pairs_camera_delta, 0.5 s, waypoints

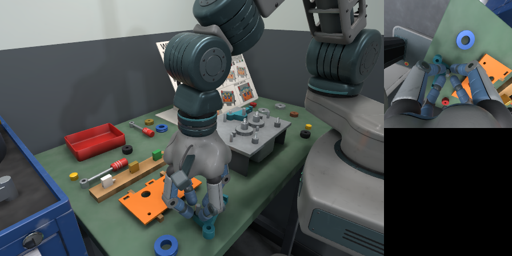R 11 142 439, 2 89 45, -52 -38 77, 21, tips 0 -20 157, 20 0 157, 0 20 157, -20 0 157. Base. Camera 364, -1 -89 -45

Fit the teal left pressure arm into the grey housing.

position x=+1 y=+3 z=+2 rotation rx=+0.0 ry=+0.0 rz=+0.1 grip=-18 thumb thumb_x=+0 thumb_y=+10 thumb_z=+0 index index_x=-10 index_y=+0 index_z=+0 middle middle_x=+0 middle_y=-9 middle_z=+0 ring ring_x=+7 ring_y=+0 ring_z=+0 | base forward=+0 left=+0 turn_left=+0.0
